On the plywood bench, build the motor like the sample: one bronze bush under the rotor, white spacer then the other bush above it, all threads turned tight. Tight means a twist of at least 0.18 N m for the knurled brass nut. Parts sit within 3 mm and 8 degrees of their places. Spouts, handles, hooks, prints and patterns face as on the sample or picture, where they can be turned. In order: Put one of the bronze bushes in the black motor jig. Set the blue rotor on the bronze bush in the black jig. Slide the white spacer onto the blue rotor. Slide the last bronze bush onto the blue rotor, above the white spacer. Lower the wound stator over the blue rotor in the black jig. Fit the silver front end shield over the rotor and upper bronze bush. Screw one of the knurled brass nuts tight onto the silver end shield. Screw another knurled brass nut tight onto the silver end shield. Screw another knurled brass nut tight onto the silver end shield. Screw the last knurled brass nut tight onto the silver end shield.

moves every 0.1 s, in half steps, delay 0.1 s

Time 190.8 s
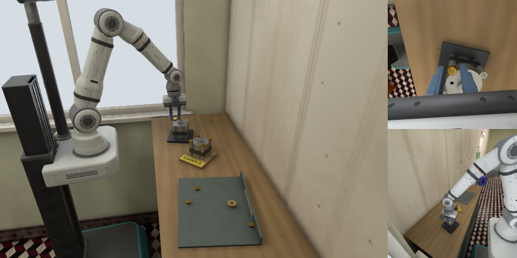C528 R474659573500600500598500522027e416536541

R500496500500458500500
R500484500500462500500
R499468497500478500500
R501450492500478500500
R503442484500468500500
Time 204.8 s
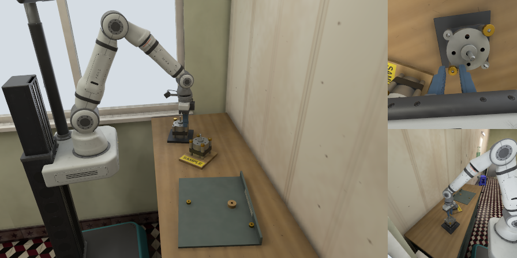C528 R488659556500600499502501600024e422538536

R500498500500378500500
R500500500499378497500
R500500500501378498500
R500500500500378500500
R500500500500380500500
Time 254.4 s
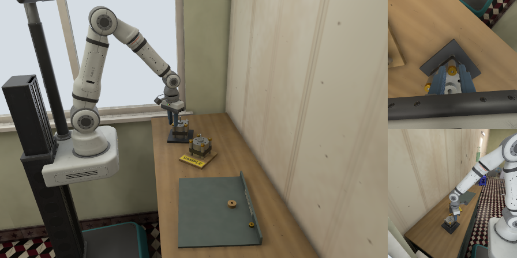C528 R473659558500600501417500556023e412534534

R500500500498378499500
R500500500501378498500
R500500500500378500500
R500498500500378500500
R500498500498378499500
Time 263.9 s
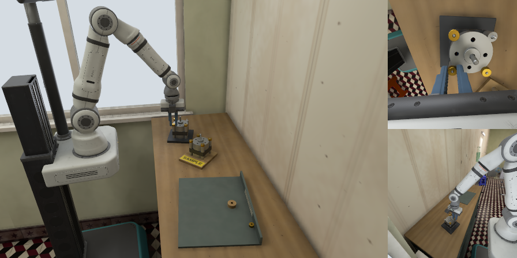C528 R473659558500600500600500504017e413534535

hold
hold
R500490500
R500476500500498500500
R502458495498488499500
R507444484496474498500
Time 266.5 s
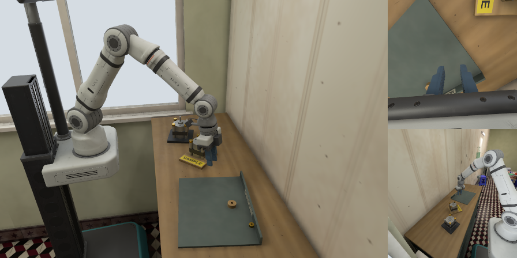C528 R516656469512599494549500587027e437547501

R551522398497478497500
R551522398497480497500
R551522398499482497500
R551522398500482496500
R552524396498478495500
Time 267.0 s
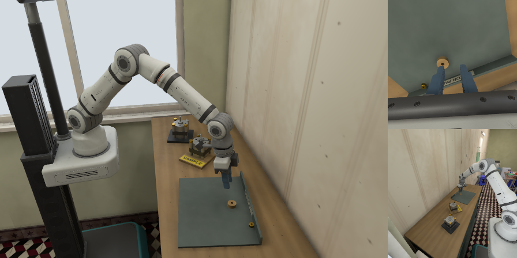C528 R528661443515599495532500595027e448561487

R553524399498474495500
R548526408498472495500
R541526420498468495500
R529522441498470495500
R516516465498474495500
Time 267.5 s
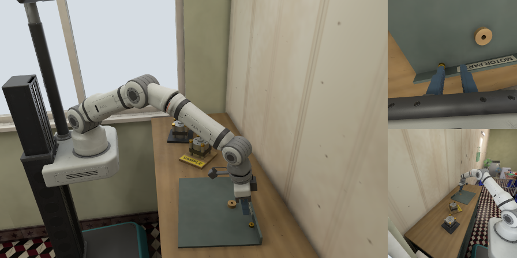C528 R540668420519598499509499600027e456584472

R508508486499482497500
R502502496
hold
R500500500
hold
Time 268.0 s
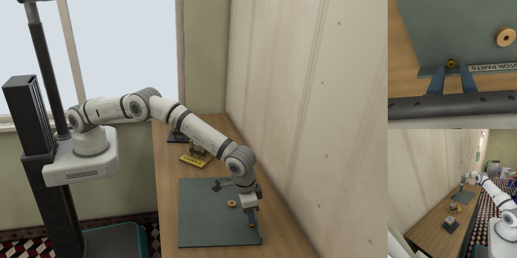C528 R542670415520598501496500600027e458591468

R500500500
R498508499
R498516499
R497526497
R499530497
R499528497
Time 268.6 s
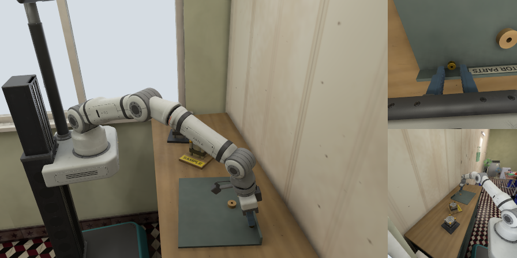C528 R542673415520598501496500600027e458592468

R500518500
R500508500
R499502502
R500500500501500498473
hold
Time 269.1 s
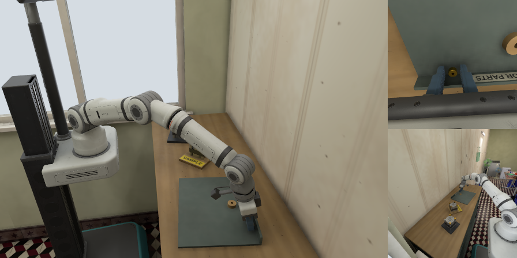C528 R542677414520598501496500600027e459594467

hold
hold
hold
hold
hold
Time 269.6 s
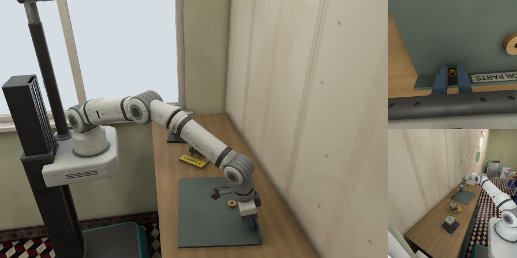C528 R542677414521598501496499600016e459594467

hold
R499486502500498500500
R499474502498492499500
R497466507498480499500
R493470516500468500500
R489470528500462500500
R485470542500460500500
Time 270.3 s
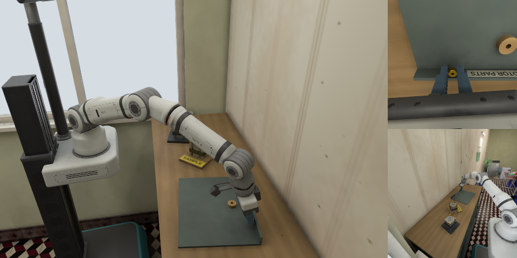C528 R542672416521598503484500599016e457590468

R480468559499458502500
R476468573499458502500
R470470585500460500500
R466470599502462501500
R464470604502462501500
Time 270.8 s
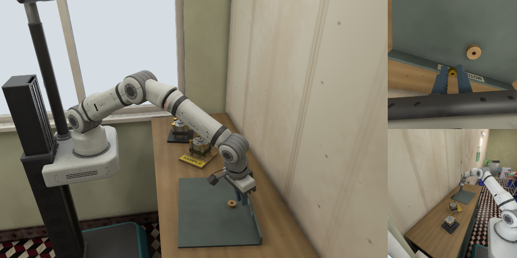C528 R537664431519598510451501587016e454576475

R464472609500464500500
R462476608500468500500
R461478610500470500500
R464480604501466503500
R466480599501462503500
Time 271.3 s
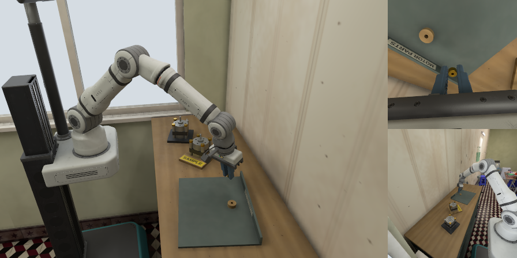C528 R528658458515598515427501569016e446559489

R467480597502460501500
R467482597500460500500
R467482597500460500500
R468482595500458500500
R466482594502458501500
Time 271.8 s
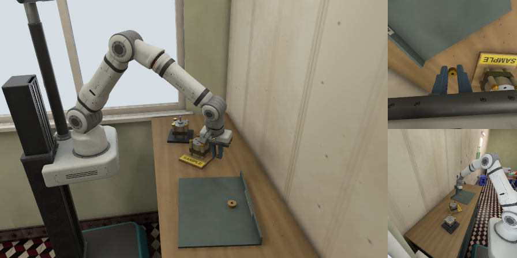C528 R520653483509598519408500540016e440549501

R465480596502460501500
R467480597500460500500
R467482597500460500500
R467482597500460500500
R468482595502460501500
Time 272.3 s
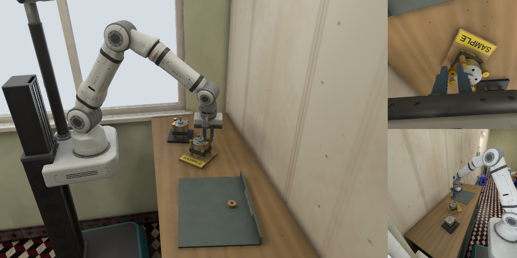C528 R512649507501598521400500506016e434543511

R467482597502460501500
R465482601502462501500
R463482606500464500500
R461484610500464500500
R462488608500462500500
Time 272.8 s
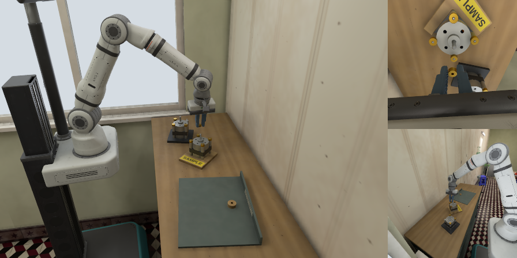C528 R503645532494598520404500472016e427539522

R464492604502460501500
R465498596502460501500
R468502589502460501500
R474508576500460500500
R478516567500460500500
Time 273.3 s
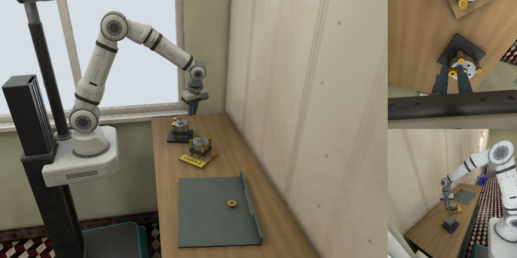C528 R495643557488598517419500442016e424538531

R482522553500460500500
R485528544502460501500
R489532530502460501500
R492538523500462500500
R497534512501470498500
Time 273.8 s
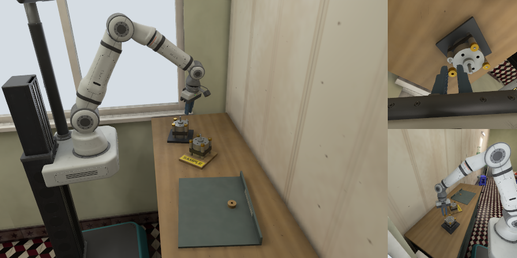C528 R491648569483598512441500419016e428541538

R498526505501478498500
R500514500
hold
hold
hold
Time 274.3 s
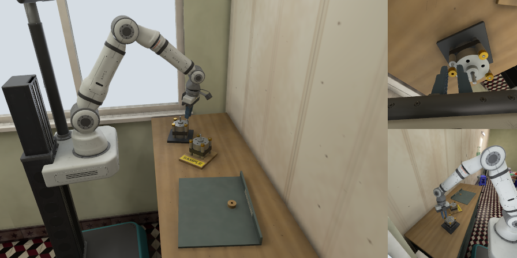C528 R490655571481598509458500409016e431543541

R501504498
R502510496500502500500
R502512496500516500500
R501508498500532500500
R499506497500542500500
R499506497500542500500
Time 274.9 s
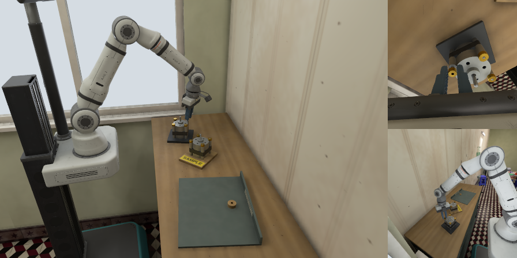C528 R491657571482598511449500414016e431543540

R498508499500542500500
R498508499500540500500
R498506499500526500500
hold
hold
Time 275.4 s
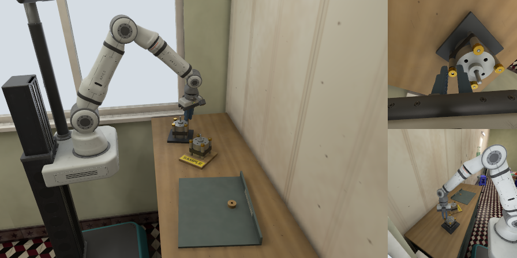C528 R490658571487598516424500436016e430542539

R500500500500500500500
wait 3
R500500500500500500510
R500500500500500500508
hold
hold
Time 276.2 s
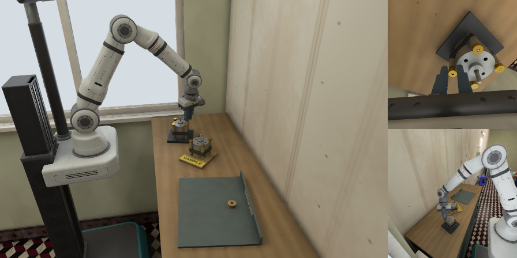C528 R490658571487598516423500436016e430542539

hold
R500500500496492498500
R497500501492482494500
R497500503489474491500
R497498503489470486500
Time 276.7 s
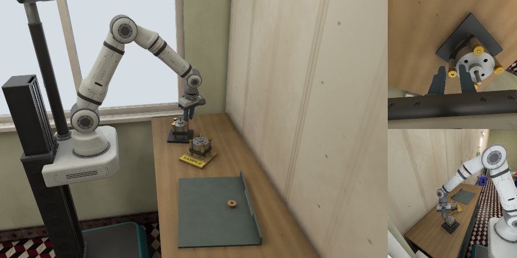C528 R490658571487598514425500434024e430542539

R497498501489468486500
R497500503489468486500
R498502504491470487500
R498502504494476489500
R498500499497486492500
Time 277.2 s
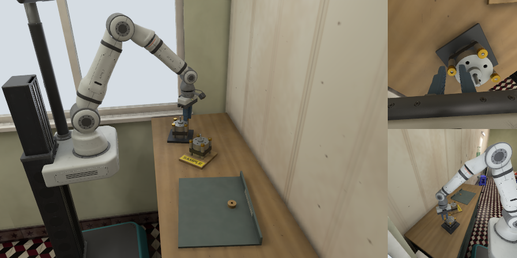C528 R490658571497600502447500415024e426540542

R498500499
hold
hold
R500500500500460500500
R500500500500420500500
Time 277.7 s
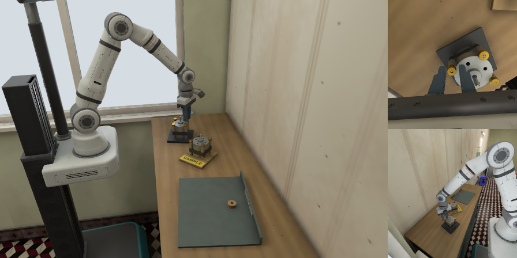C528 R490658571500600500452500412024e425540542

R500500500500398500500
R500500500498404499500
R500498500498436499500
R500498500500472500500
hold
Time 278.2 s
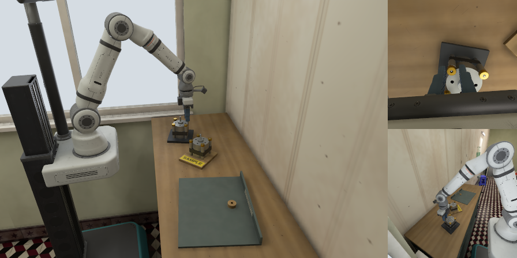C528 R490658571500600499520499402024e425540542

hold
hold
R499500502500524500490
R499500502500550500500
R499500502500582500500
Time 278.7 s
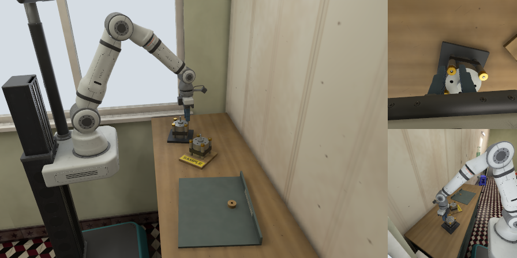C528 R490658571500600500522500402024e425540542

R500500500500602500500
R500500500500614500500
R500500500500618500497
R500500500502618501497
R500500500502618501497
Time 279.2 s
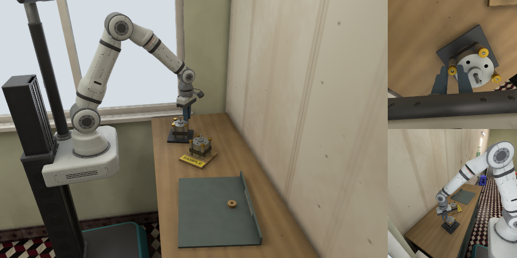C528 R490658572500600500446500416016e425540542

R500500500499618502500
R500500500499616502500
R500500500499616502500
R500500500502618501500
R500500500500618500500
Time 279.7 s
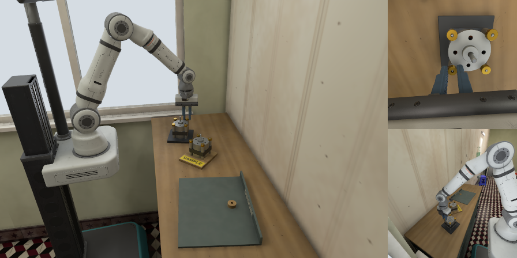C528 R489658572500600500401500511016e425540542

R501500498500618500500
R500500500500618500500
R500500500502618501500
R500500500502616501500
R500500500501616503500
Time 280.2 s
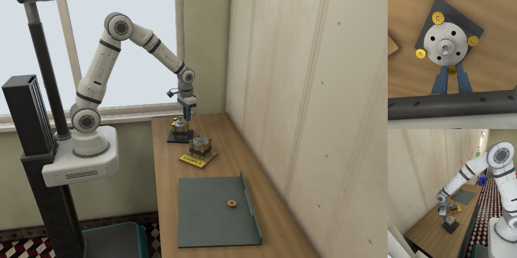C528 R490658572500600500457500590016e425540542

R500500500499618502500
R500500500500618500500
R500500500500618500500
R500500500502618501500
R500500500502618501500
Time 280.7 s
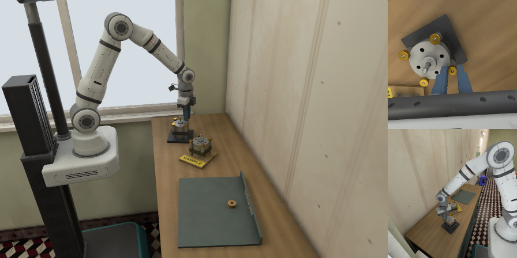C528 R490658572500600500553500585016e425540542

R500500500500616500500
R500500500500616500500
R500500500500618500500
R500500500502618501500
R500500500502618501500
